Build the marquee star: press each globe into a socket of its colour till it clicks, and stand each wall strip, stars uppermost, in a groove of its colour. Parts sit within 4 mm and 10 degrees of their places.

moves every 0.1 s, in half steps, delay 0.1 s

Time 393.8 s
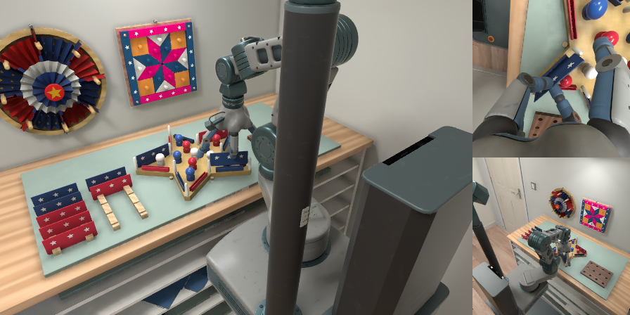C533 R496634464498600504489496599000t500492656i598500655m500506657r403500656e541541411

R500526497e511492529
R501514499e505496515
hold
R500502500
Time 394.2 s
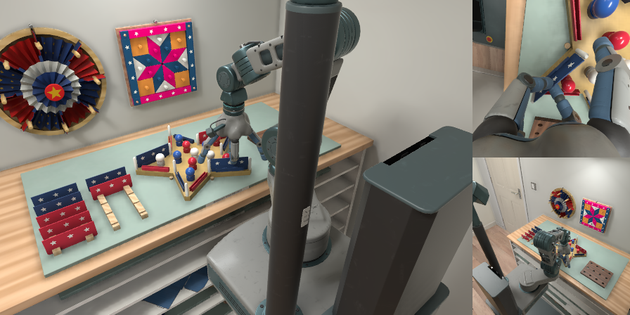C533 R497639464498600504489496599000t500492656i598500656m500506657r403500656e544539418

hold
Rt500518489m500471478
R500500500t500508496m500487492
Rt500499500m500501500
R500498500t500497500m500503500e504498507
R500496500t500495500m500504500e509498508
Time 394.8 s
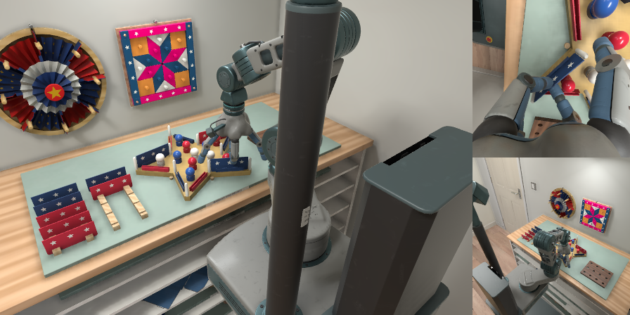C533 R497639464497600504489496599000t500491656i598500656m500507657r403500656e544539418

R494478500t500492500i511500494m500509499r489500494e516500507
R484458496500498500500t500492501i515500492m500509500r485500492e519500507
R452458487499492499500t500496501i519500488m500506500r485500491e498496520
R415472479499486499500i516500489r483500488e461494532
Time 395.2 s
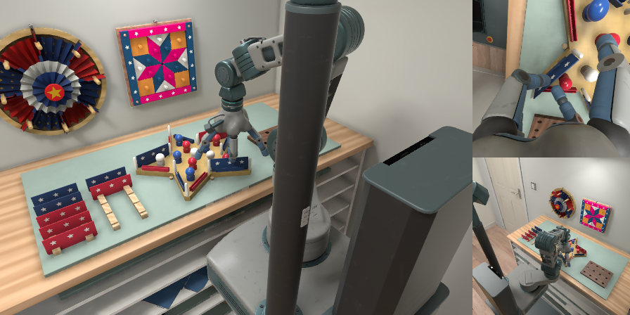C533 R495635464497600504489496599013t500483657i605500652m500515657r395500652e547539420

R391488473499482499500i512500491
R385496470499482499500i508500494r490500492
R388500470499482499500i504500496
R388500470500482500500
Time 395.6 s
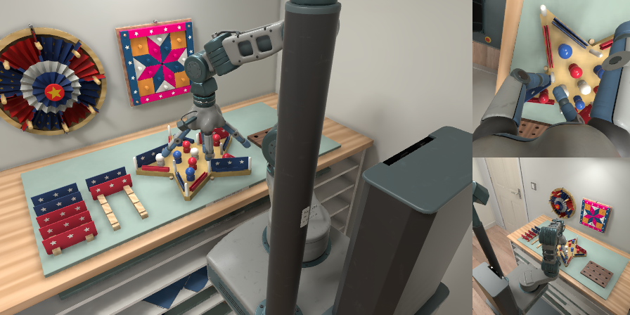C533 R475631458499600503477497597016t500482657i622500640m500517657r379500641e535538426

R388500470499482501500
R388500470499484501500
R389500471499484501500
R388500470500482500500
